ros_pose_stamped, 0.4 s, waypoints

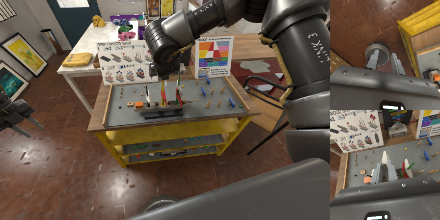R 639 -143 1108, 75 -13 -64, -13 -99 5, 16. L 525 423 1001, -11 -9 -99, 67 -74 0, 35. Base. Camera 124 -19 1455, 62 -16 -76, -26 -97 0
right_pose: {position: {x: 0.6392, y: -0.1430, z: 1.1076}, orientation: {x: 0.905, y: -0.047, z: 0.419, w: 0.049}}
right_gripper: {position: 0.0161}
left_pose: {position: {x: 0.5251, y: 0.4229, z: 1.0014}, orientation: {x: 0.932, y: 0.357, z: -0.067, w: 0.023}}
left_gripper: {position: 0.0349}
base: {forward: 0.0000, left: 0.0000, turn_left: 0.000}

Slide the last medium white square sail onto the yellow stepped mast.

right_pose: {position: {x: 0.6397, y: -0.1428, z: 1.0680}, orientation: {x: 0.905, y: -0.047, z: 0.419, w: 0.049}}
right_gripper: {position: 0.0002}
left_pose: {position: {x: 0.5256, y: 0.4227, z: 1.0011}, orientation: {x: 0.931, y: 0.357, z: -0.067, w: 0.023}}
base: {forward: -0.0001, left: 0.0000, turn_left: 0.000}
